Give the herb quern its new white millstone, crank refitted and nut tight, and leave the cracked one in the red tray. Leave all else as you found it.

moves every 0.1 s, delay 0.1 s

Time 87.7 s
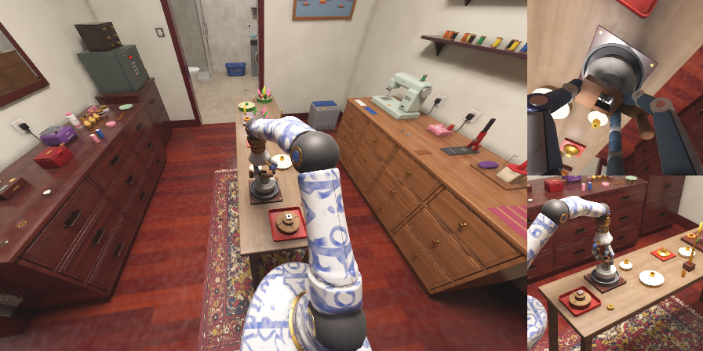C545 R499646397508599510401509488048t500442646i516509645m484510645e526562328 E499546

R499506503i492487493m507487494
R500504504
R501503504
R501504505
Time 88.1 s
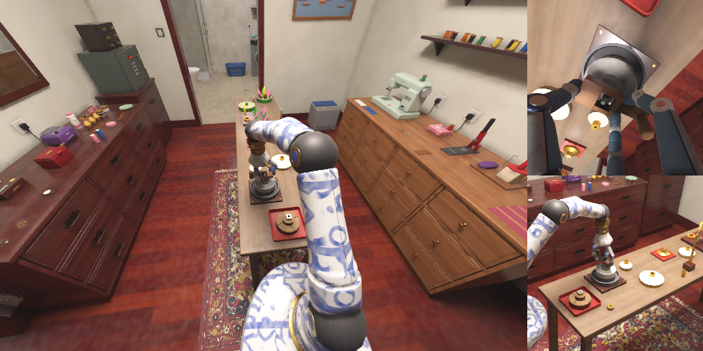C545 R499648398508599510401510488048t500442646i516509645m484509645e526562328 E499546

R501503506499500501500i493487495m506487495
R501503505497500503500
R501503505495500505500
R500505504495500504500
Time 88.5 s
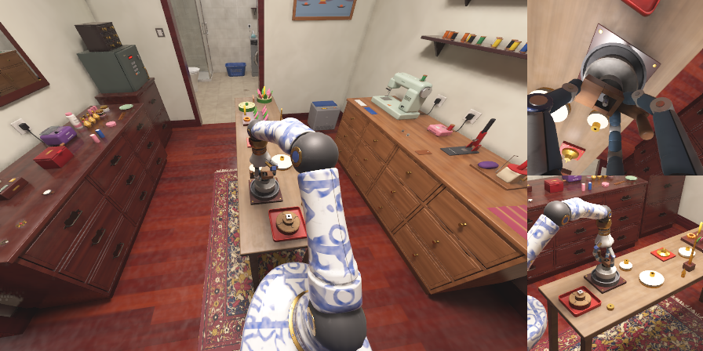C545 R499649398505600507401506488048t500442646i516509645m484509645e526564330 E499546

R499506503496500503500
R499506503497499502500
R499506503
hold
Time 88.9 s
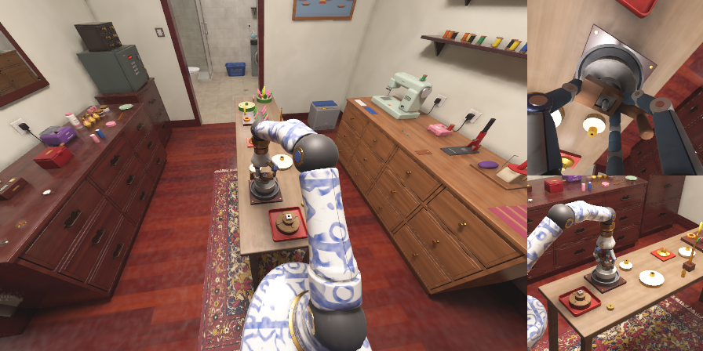C545 R499651398502600502401502487048t500442646i516509645m484509645e528567333 E499546

hold
hold
Rt500490499i504502499m496502499
Rt500486497
Rt500486497
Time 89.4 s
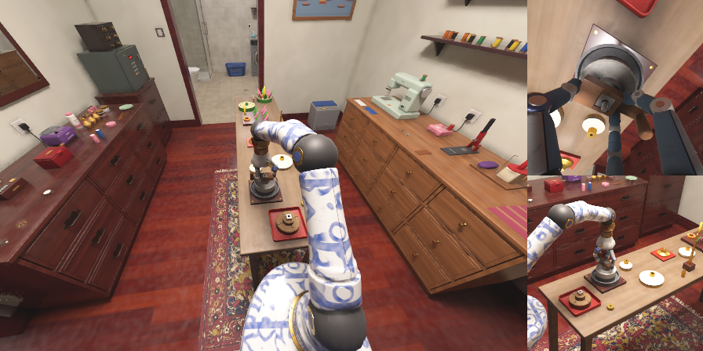C545 R499652398502600502401502487054t500435646i517510645m482510645e528567333 E499546

Rt500490498i504502499m496503499
Rt500498501i506503500m494504500
Rt500501502i506504501m494504501
Rt500502502i505503502m496503502
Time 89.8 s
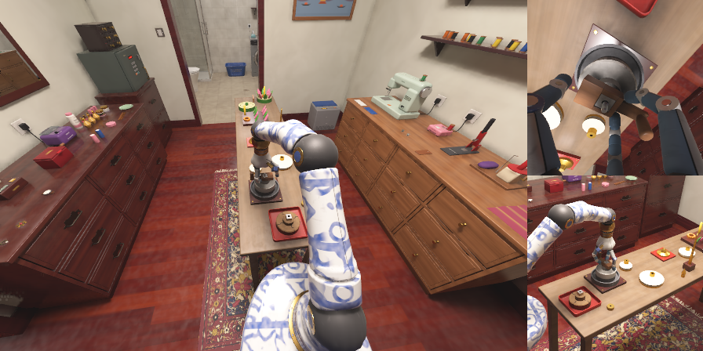C545 R499652398501600502401502487069t500427645i523513644m476513644e528567333 E499546

Rt500502502i503502502
hold
Rt500502501m500500501
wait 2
R499493503499500501500t500515500
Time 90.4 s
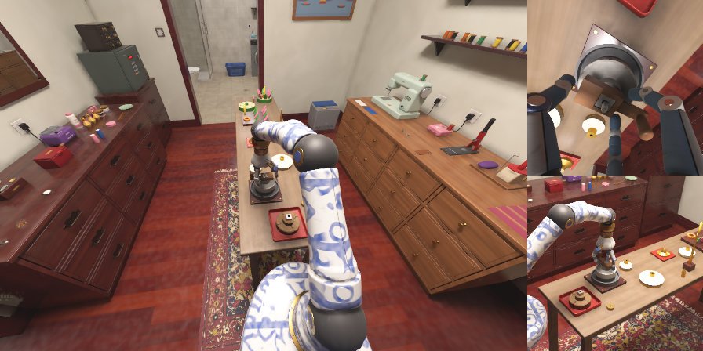C545 R499652398501600502401502487071t500430647i526515646m474515647e528567333 E499546

R500483503498500502500t500520500
R503474502498497501500t500520500
R508471500499494500500t500503500m501499500
R519478495500492500500t500503499i494496498m506496498
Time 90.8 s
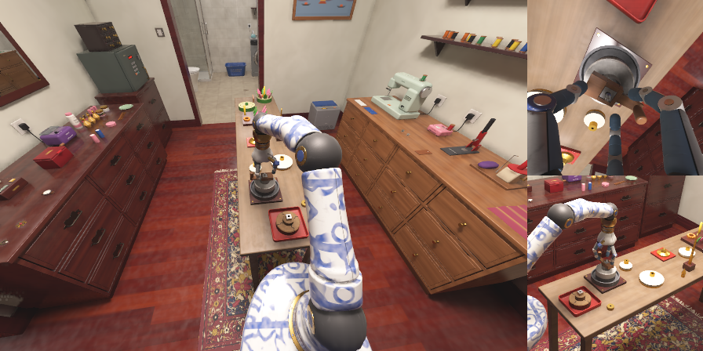C545 R500643398500600500401500485058t500449647i526515646m474515647e529565332 E499546

R532489490500491500500t500505499i490494497m509495497
R543504486499490500500t500507500i501500501m499501501
R550517483499488500500t500510500m496503501
R552526482500486500500t500512501i506504502
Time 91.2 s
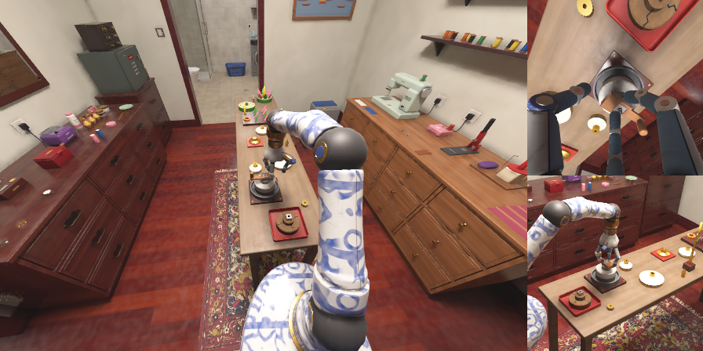C545 R516641392500600500404500471048t500454646i522512645m479512646e537558325 E499546

R550529482500486500500t500512500
R548533483500487500500t500511500
R546535484500487500500t500504499i493496498m507496498
R542534486500488500500t500502500i501500500m499500500
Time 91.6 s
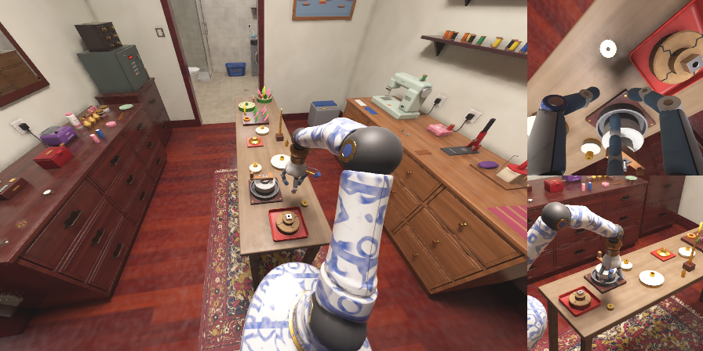C545 R540656382500600500414500449044t500468647i525515646m475515646e550555319 E499546

R535532488499489500500t500503499i497498499m502498499
R524525493500492500500t500502500i503502501m496502501
R514516497500495500500
R506509499
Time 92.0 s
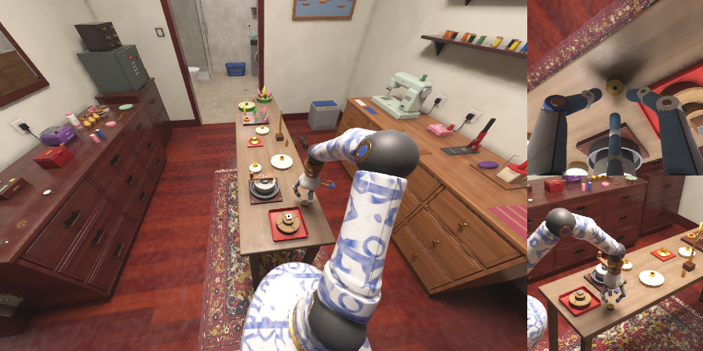C545 R550666377499600500420499439041t500470646i524514646m476514646e556556320 E499546

hold
R500501503
hold
hold
hold
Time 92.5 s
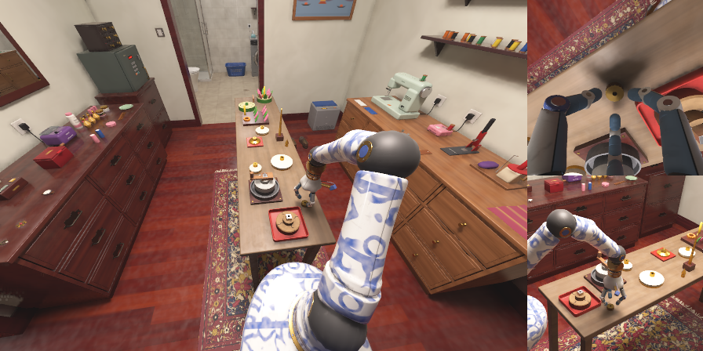C545 R552667377500600499421499439044t500470646i525515647m474515646e557557320 E499546

R500510503i498499499m501499500
R500519504t500506499i492495497m508496498
R500521504t500501500i498499499m502499500
R500518502t500506498i492495497m508496497
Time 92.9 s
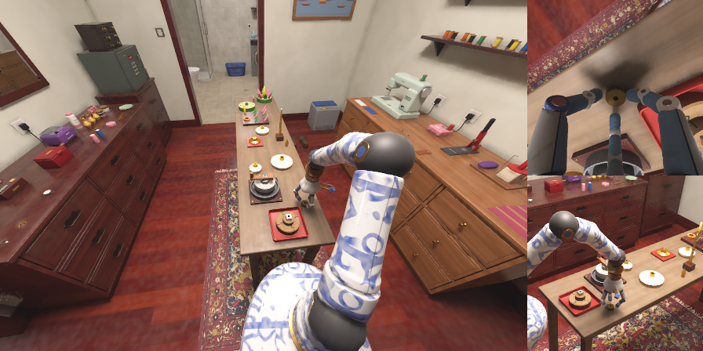C545 R552673377500600499421499439035t500473646i521512645m478513645e557560323 E499546

R500512502t500499501i504502502m497502501
hold
R500501503501500499500i506503502
Ri503502501
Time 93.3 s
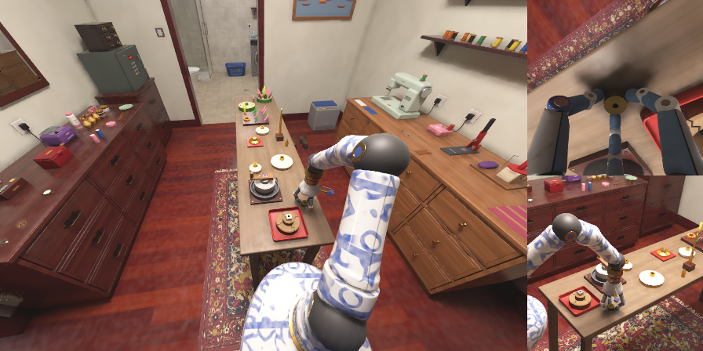C545 R552676377500600500421500439040t500472647i524514647m476514646e557561325 E499546

R499501502500500500500i501501500
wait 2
Rt500505500i495497500m504498500
hold
Rt500505500m504498500
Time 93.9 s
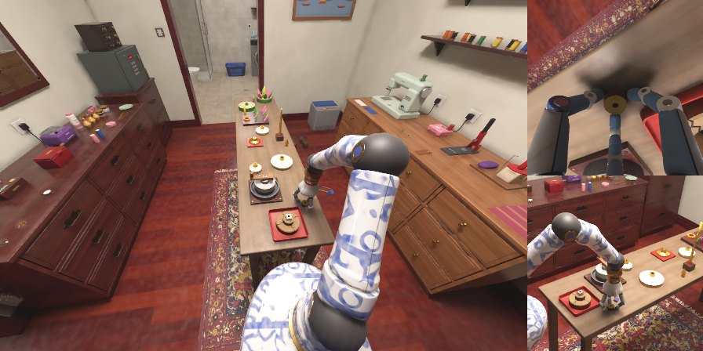C545 R552676377500600500421500439040t500473647i524514647m476514646e557561325 E499546

Rt500505500i495497500m504498500
Rt500505500i495497500m504498500
Rt500501500i499500500m504497500
Rt500504499i496497498m503498499
Rt500509496i489494494m509494495
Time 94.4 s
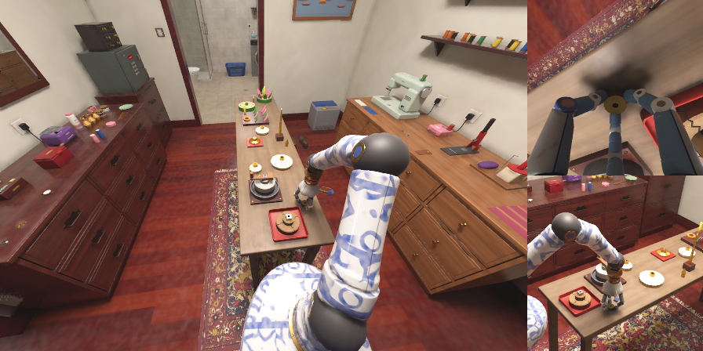C545 R552676377500600500421500439030t500478647i520512648m480512647e557561325 E499546

Rt500511495i487492493m511493494
hold
R500497502m511494495
R500489502i488493495
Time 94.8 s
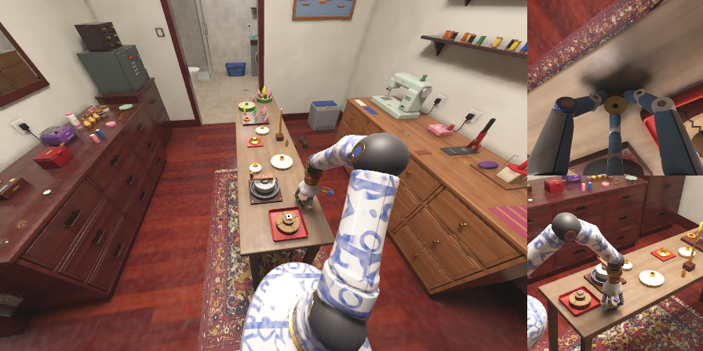C545 R551676377500600500421500439027t500479647i519511646m481511646e557561325 E499546

R496482504500495501500
R490477507500488501500
R480473511500481500500t500510496i486492494m513493494
R469469514500475500500t500512495i484491492m514492493
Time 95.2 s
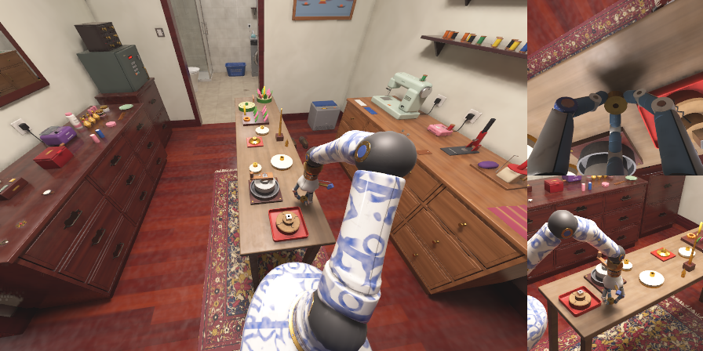C545 R548667379500600500429500430027t500480646i519511647m481511646e557558322 E499546

R462467516500471500500t500513494i483490491m516491492
R459467517500470500500
R457468519500469501500
R456470519500469501500
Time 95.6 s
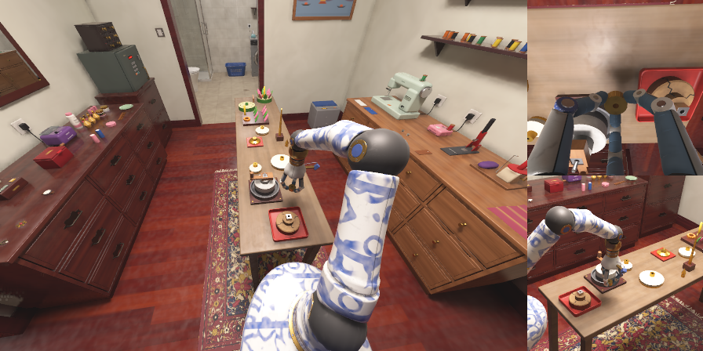C545 R530651386500600500471500404027t500480646i519511647m481511646e551557322 E499546

R455471519500470501500
R454473520500470501500
R456478520500471501500
R460485518500475501500
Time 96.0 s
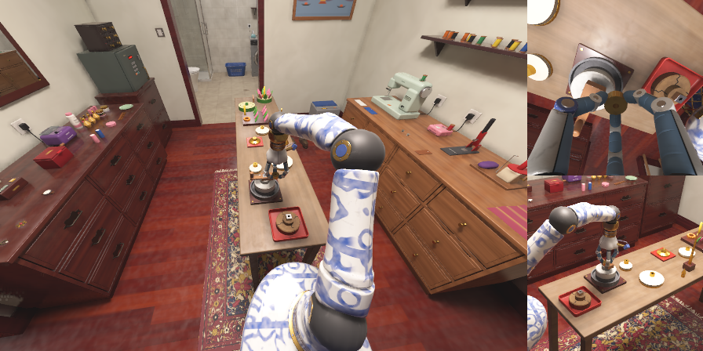C545 R512640392500600500510500401027t500480646i519511647m481511646e546560327 E499546

R468493514501481501500
R480503510501487501500
R490506507500492501500
hold
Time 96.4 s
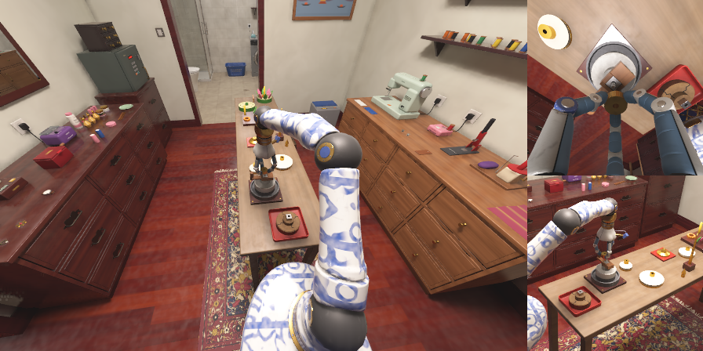C545 R501639396500600500537500407027t500480646i519511647m481511646e540567333 E499546

hold
hold
hold
hold
hold
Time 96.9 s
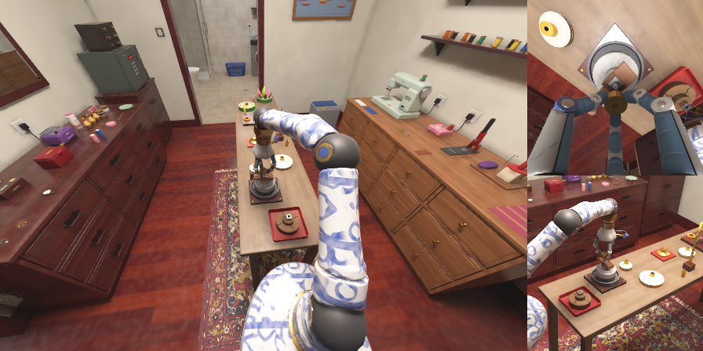C545 R501639396500600500537500407027t500480646i519511647m481511646e540567333 E499546

hold
R500501504
R501502506
R502503507
R502503507
R502503507
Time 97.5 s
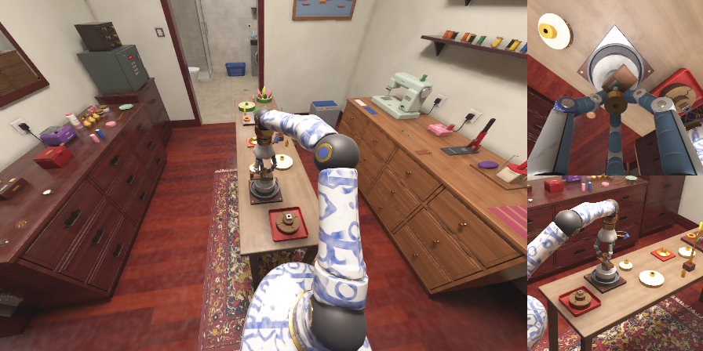C545 R502640397500600500537500407027t500480646i519511647m481511646e540568334 E499546

R501503506
R501503506
R501503505
R500503505
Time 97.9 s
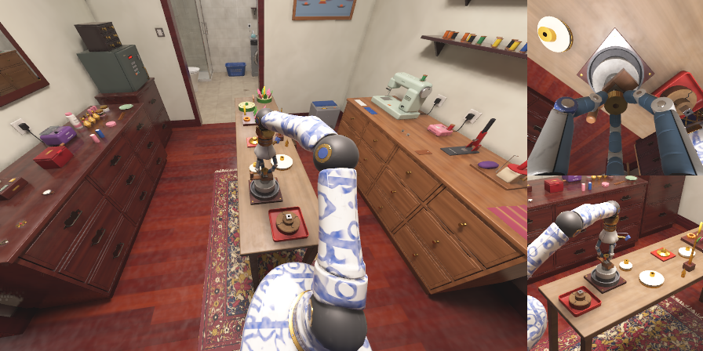C545 R503641399500600500537500407027t500480646i519511647m481511646e540569335 E499546

R500503504
R499503504
R499503504t500512495m517492491
R499504504
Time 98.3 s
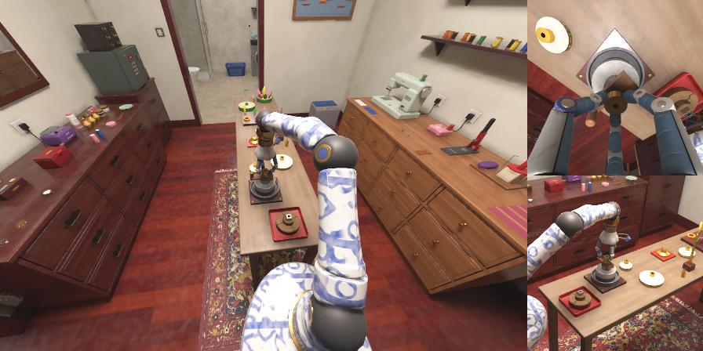C545 R503643399500600500537500407027t500480646i519511647m481511646e541569335 E499546

R499505503
R500505503
R500504504
R499504504
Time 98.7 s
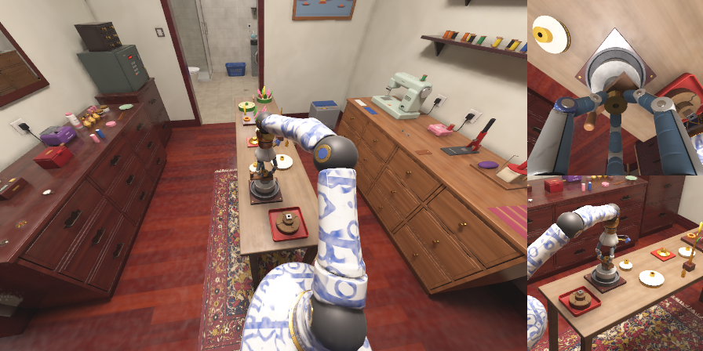C545 R503645399500600500537500407026t500480646i519511647m482511646e541570336 E499546

R499505503i482491491m516492492
R500501503
hold
hold
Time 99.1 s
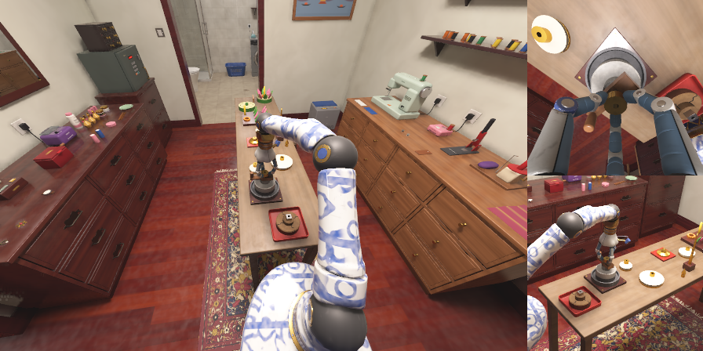C545 R503646399500600500537500407026t500480646i519510646m482511646e541570336 E499546

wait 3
R500501504500501500500
R500502504500505500500
R500502504500514500500
R500502503500525500500i482492492m516491492
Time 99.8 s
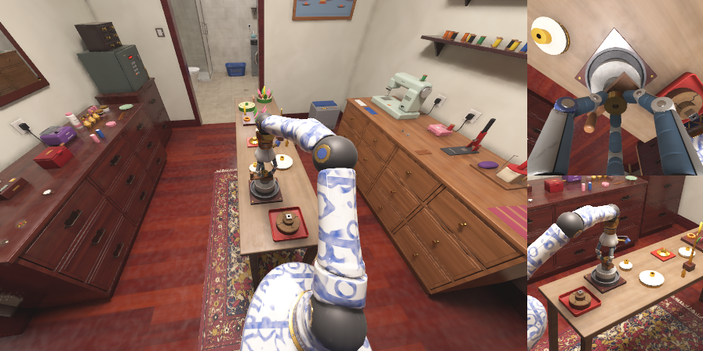C545 R503646399500600500531500405026t500480646i519510646m482511646e540570336 E499546

R500502503500539500500
R500502503499550500500
R500502503499555500500
R499502503499556500500
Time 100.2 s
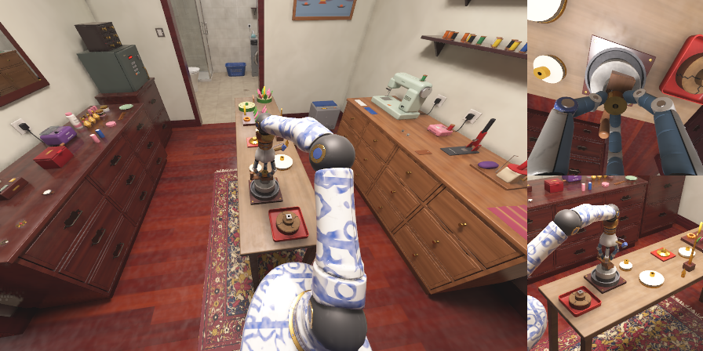C545 R503646399500600501481501402026t500480646i519511646m481511646e538568334 E499546

R499503503499557500500
R499503503499557500500
R499503503499556500500
R499503503499556500500
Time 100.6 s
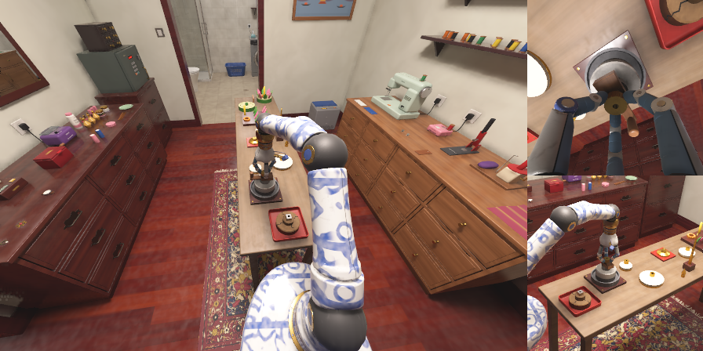C545 R503645399500600500414500449026t500480646i519511646m481511646e533566333 E499546

R499503503499556500500
R499503503500556500500
R499503504500556500500
R499503504499556500500
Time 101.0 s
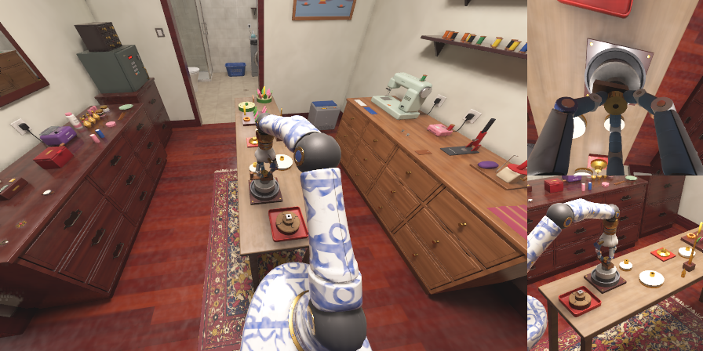C545 R503645399500600501408500538026t500480646i519511646m482511646e527565331 E499546

R499503504499557500500
R499503504499556500500
R499504504499556500500
R499504504500556499500
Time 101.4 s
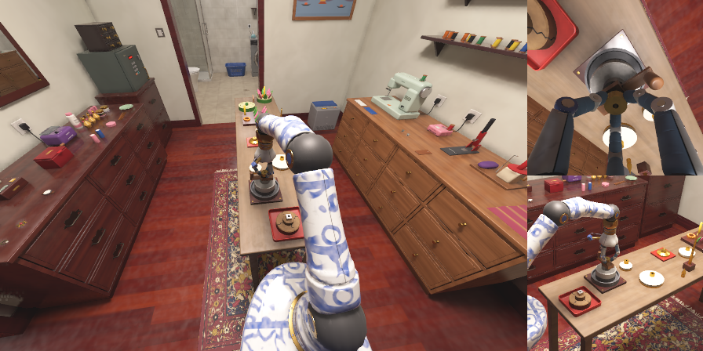C545 R503645399500600500467500594026t500480646i519510646m482511646e522565330 E499546

R499504504500556499500
R499504504499556500500
R499504504499556500500
R499504504500556499500i482493491
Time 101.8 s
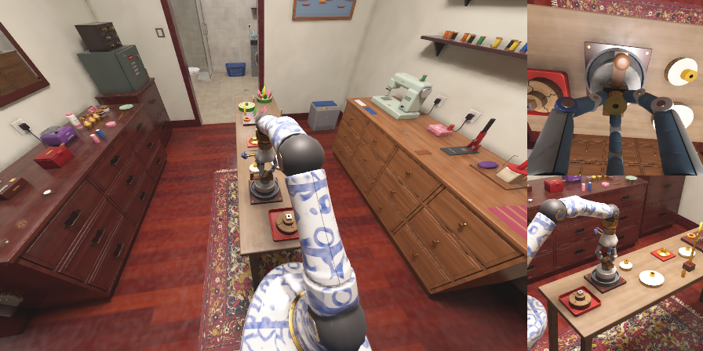C545 R503645399500600500548500588026t500480646i519510646m482511646e517565329 E499546

R500504504500557499500
R500504504500557500500
R500504505499556500500
R500504504499556500500
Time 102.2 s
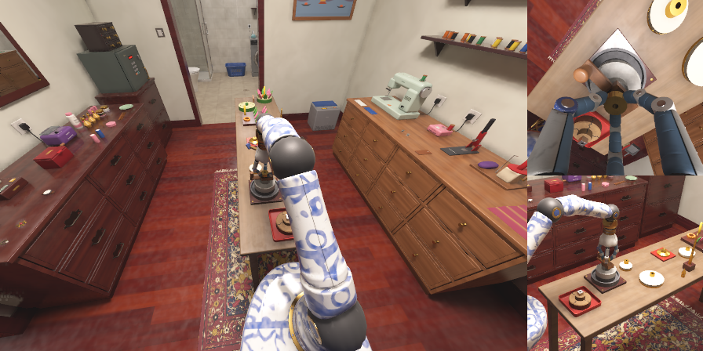C545 R503645399500600501597500523026t500480646i519511646m482511646e513566328 E499546

R500504504500557499500
R500504504500556499500
R500504504499550499500
R501503504499541500500
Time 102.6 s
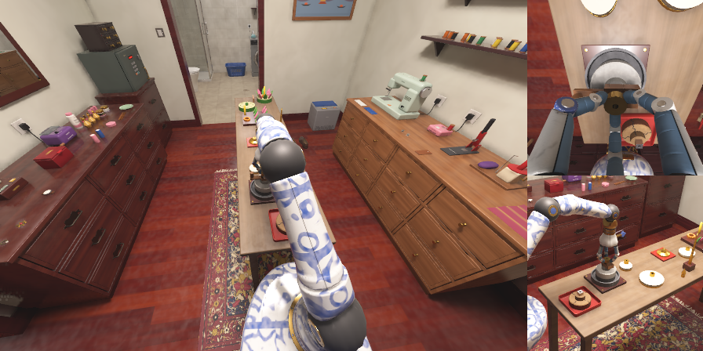C545 R503645399500600501583500445026t500480646i518511646m481511646e508567327 E499546

R500503504500525500500
R500503504500510499500
hold
hold
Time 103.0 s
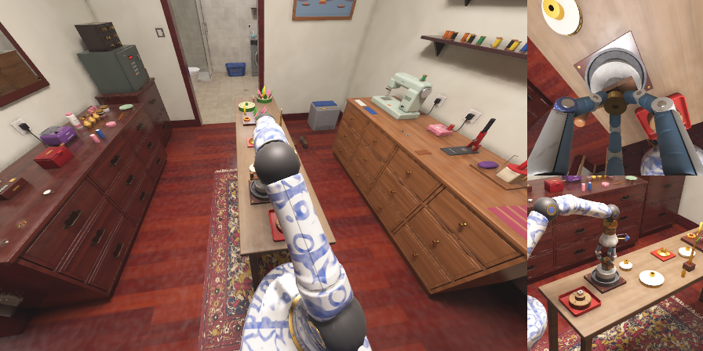C545 R503645399500600500562500422026t500480646i518511646m481511646e507567327 E499546

R500502503500498500500t500509496i487494494m513494494
R500501503500494500500t500503499i495498499m504498499
R500501504500485500500t500499500i501500500m500501500
R500501504500475500500t500499500i501501500m499501500
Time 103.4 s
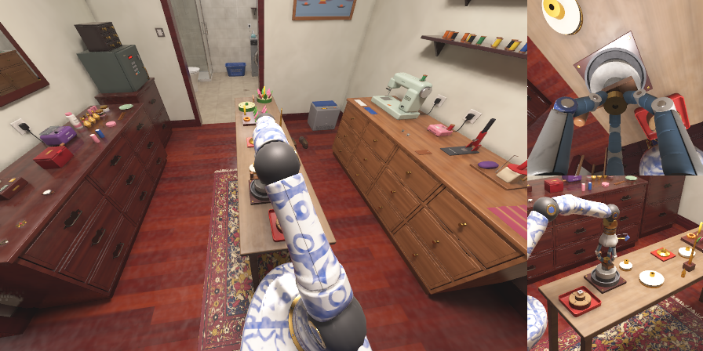C545 R503645399500600500568500426028t500479647i518511646m480511646e508567326 E499546

R500502503500462500500t500499500i502501500m499501500
R500501503500450500500t500498500i502501500m499501500
R499500503500446500500i502501500m499502500
R499500503500445500500t500499499m500501500
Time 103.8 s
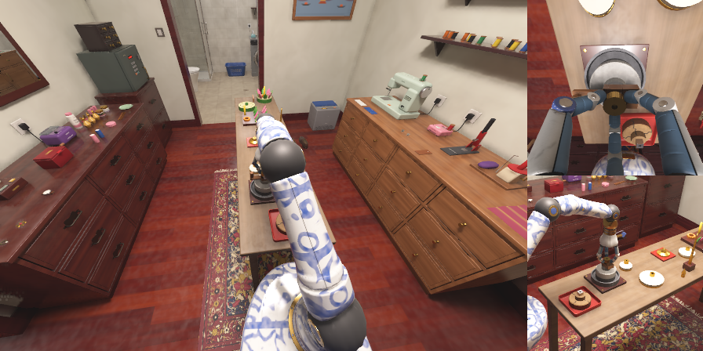C545 R503645399500600500598500479033t500476647i520513646m478512646e512566327 E499546

R499500503500444500500
R500500503500444501500i501500500
R499500504500445501500t500499500
R499501504500445500500i501500500m499500500
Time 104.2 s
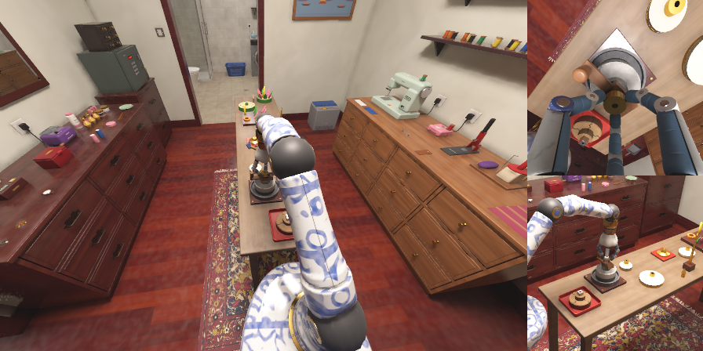C545 R503645399500600500581500559034t500475646i521513646m478513646e517565328 E499546

R499501503500445500500t500499500i501500500
R500500503500444501500
R500500503500444501500
R499501503500444500500
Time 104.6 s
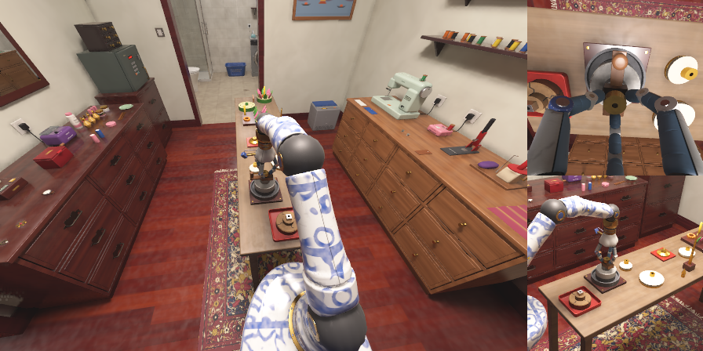C545 R503645399500600500511500599036t500474646i522513646m478513646e521564329 E499546

R499501503500445500500
R499500503500445500500
R499500504500444501500
R499500504500444501500
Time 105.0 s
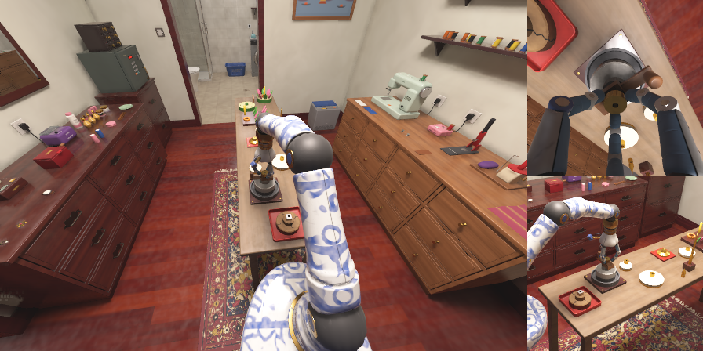C545 R503645399500600500433500574036t500474646i522513646m477513646e526565331 E499546

R500501503500445500500
R499500503501444500500
R499500503501444501500
R500500503500444501500
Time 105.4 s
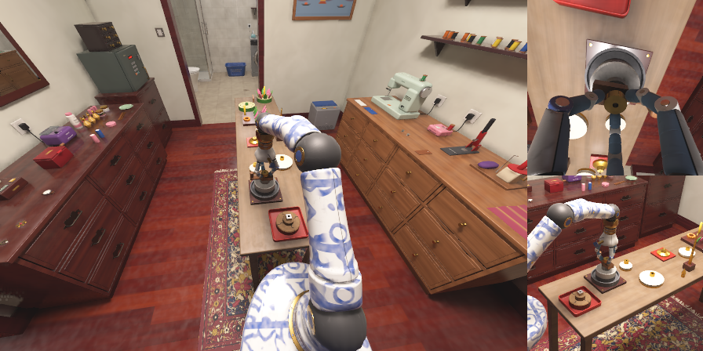C545 R503645399500600500401500511036t500474646i522513646m477513646e529565332 E499546

R500500503500445500500
R499500503500445500500
R499500503501444500500
R499500504501444501500
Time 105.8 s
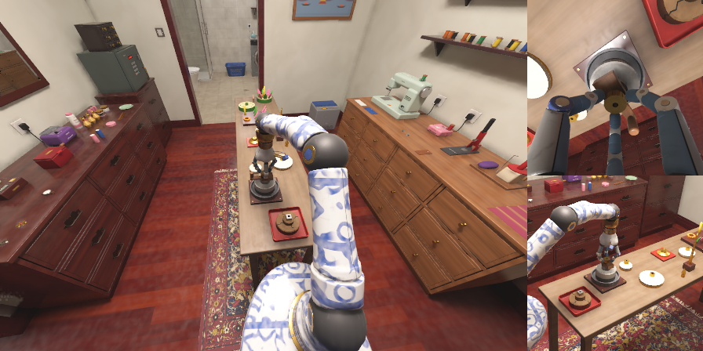C545 R503645399500600500433500426036t500474646i522513646m477513646e535567333 E499546

R499501504500445501500
R499502504500446500500
R499502503501451500500
R499501503501459501500
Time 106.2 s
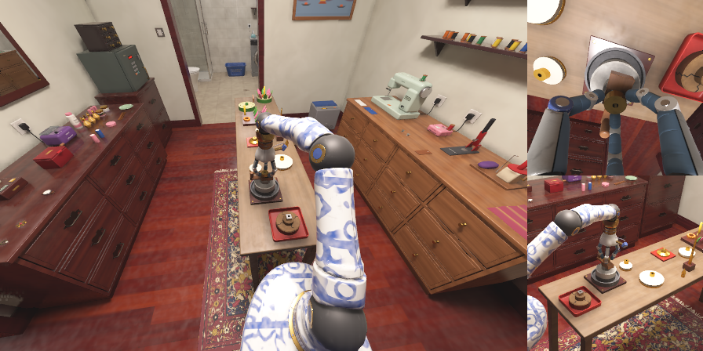C545 R503645399501600500508500400036t500474646i522513646m477513646e540569335 E499546

R499500504500476501500
R499500504
hold
hold
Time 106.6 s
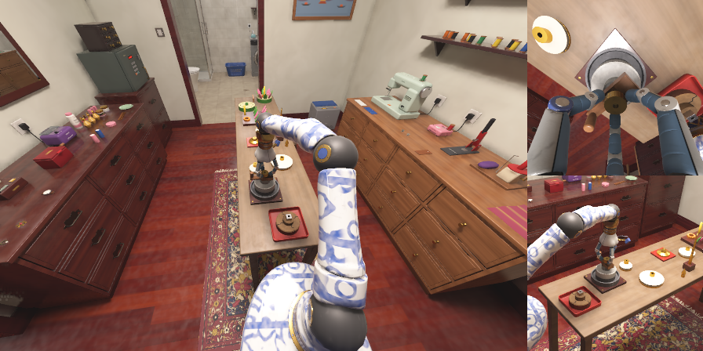C545 R503645399500600500537500407036t500474646i522513646m477513646e541570335 E499546

R500501504500502500500t500502500i498499500m502499500
R500501504500505500500t500504500i496498500m504498500
R499500503500513500500
R499500503500524500500t500504500i496498500m501499500
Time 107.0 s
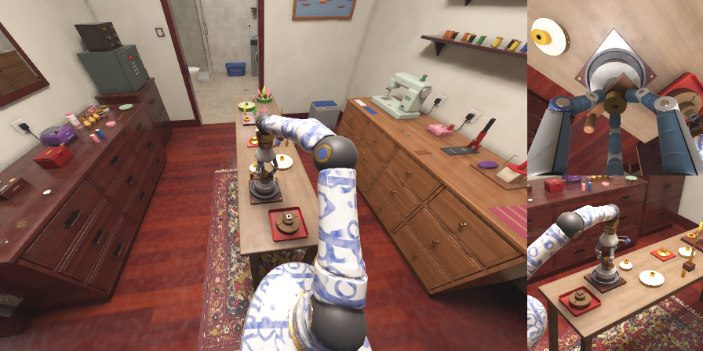C545 R503646399500600500534500406033t500476646i521512646m479512646e541570335 E499546

R499501503499539500500t500499500i496498500m499500500
R499501504499550500500t500502499i497498498m504497498
R499500503499555500500t500507497i490496495m511494495
R499500503500555500500t500512495i484492492m516490492
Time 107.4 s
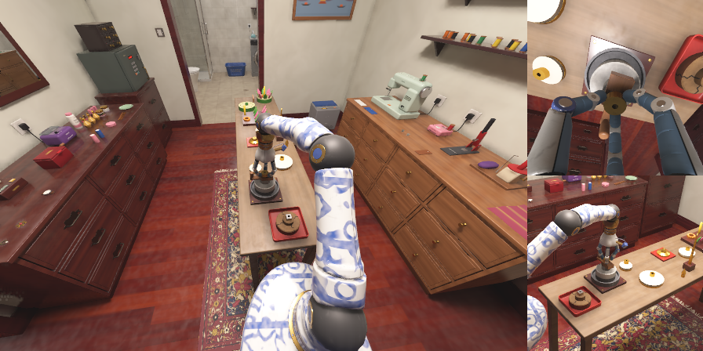C545 R503646399500600500480500402030t500477646i520510647m479512647e537568334 E499546

R499501504500555500500t500512495i484492492m516489492
R499500504499556500500
R499500504499555500500
R499501504499555500500
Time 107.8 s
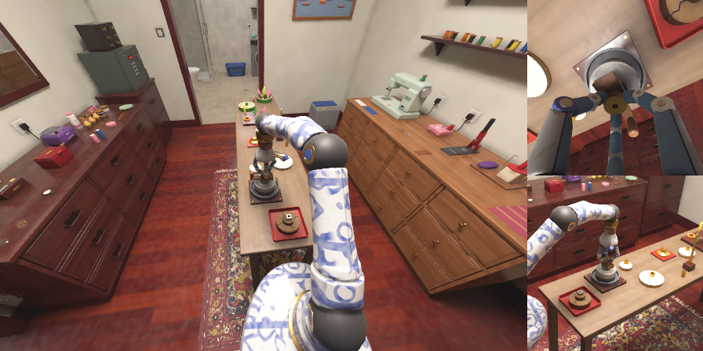C545 R503646399500600500409500458027t500479646i519509646m482512646e532566332 E499546

R499501504499556500500m513488492
R499501504500555499500
R500501504500555499500
R500501504499555500500
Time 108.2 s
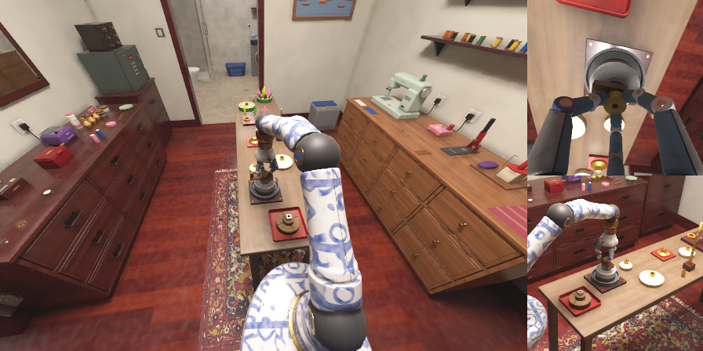C545 R503646399500600500405500530026t500479646i519509646m482512646e528565331 E499546

R500501504499556500500
R500501503500556500500
R500501503500556500500t500512495i483494493m513488493
R500501503499556500500
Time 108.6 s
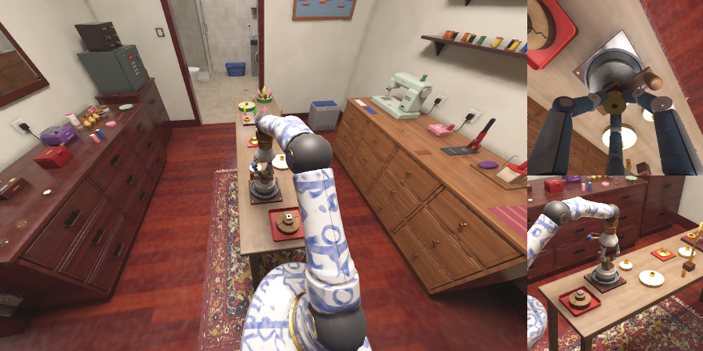C545 R503645399500600500458500591026t500479646i519509646m482512646e524564330 E499546

R500501503499556499500
R500502503499555499500
R500502503500556499500
R500502503500556499500
